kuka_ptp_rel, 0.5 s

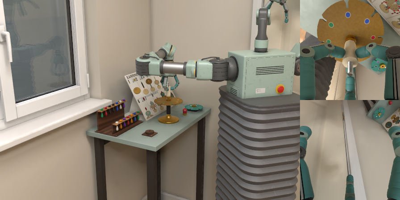R joints 3 146 74 100 -79 131 154, 206 -160 616, 42 0 -91, 65 70 30, 142, tips 0 -82 147, 71 41 147, -71 41 147. L joints 91 65 -81 114 -128 122 30, 424 348 188, 0 0 -100, 92 38 0, 21, tips 0 19 131, 16 -8 130, -16 -8 131. Torso joints 391. Base. Camera -1546 959 729, 93 -24 -28, -25 -97 -2

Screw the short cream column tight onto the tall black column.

L: PTP_REL {A1 5.97, A2 0.32, A3 -7.98, A4 0.14, A5 3.97, A6 -5.11, A7 -60.71}
L: GRIP(5.7)
